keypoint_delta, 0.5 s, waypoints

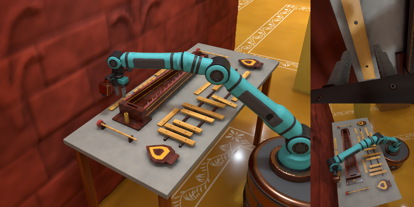R -255 982 1558, 0 100 0, 81 0 -58, 40. Base. Camera 1800, -3 56 83, 100 5 0

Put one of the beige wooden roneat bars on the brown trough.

R494544494501500501500500500 B500500500
